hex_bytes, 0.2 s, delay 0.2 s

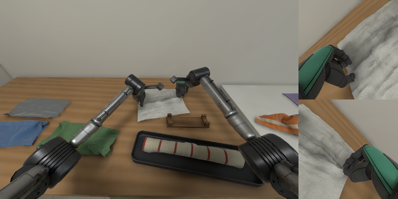R 175 441 547, 0 100 1, -17 -1 99, 0, tips 16 43 123, 21 55 126, 4 53 125, -13 48 122, -27 50 109. L -42 455 501, 0 100 1, 2 1 -100, 25, tips 15 -29 124, 21 -69 125, 4 -69 125, -13 -69 122, -27 -71 109. Base. Head 0 35. Camera 1337, 0 65 76, 100 0 0

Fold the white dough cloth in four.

800800800800800800FE7800800800800800800800800800800800800800800800800800800800800800B20800800800800800800800800800800800800800800800800800800800800
